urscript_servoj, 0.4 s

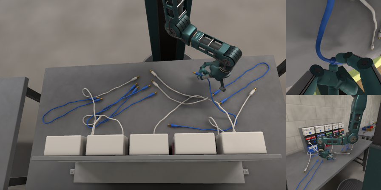R joints -50 0 96 1 -94 161, 245 151 808, -22 -57 -80, -29 -74 61, 21, tips 0 29 106, 12 7 153, -11 6 152. Torso joints 745. Base. Camera 685 -52 1799, -33 -10 -94, 2 99 -11
servoj([-0.8668, 0.0034, 1.6837, 0.0128, -1.6421, 2.8052])
rq_move(219)
set_thumb([0.000, 0.029, 0.106])
set_index([0.012, 0.007, 0.153])
set_middle([-0.011, 0.006, 0.152])
set_torso([0.745])
set_base([0.000, 0.000, 0.0000])

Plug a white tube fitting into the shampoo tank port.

servoj([-0.8577, 0.0086, 1.5467, 0.0171, -1.5029, 2.7942])
rq_move(245)
set_index([-0.009, -0.005, 0.140])
set_middle([0.008, -0.004, 0.140])
